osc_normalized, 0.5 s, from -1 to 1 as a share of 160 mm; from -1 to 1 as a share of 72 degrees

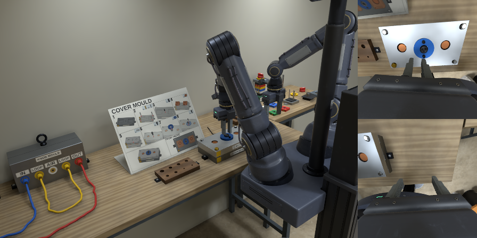R 319 -158 134, 0 0 -100, 1 -100 0, 77. L 355 103 114, 1 0 -100, -15 -99 0, 20. Base. Camera -566 901 732, 78 -47 -41, -54 -84 -7

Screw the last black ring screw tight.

[0.000, 0.002, 0.000, 0.000, 0.000, 0.000, -0.40, 0.106, 0.644, 0.268, -0.006, 0.002, 0.098, -0.10, 0.000, 0.000, 0.000]
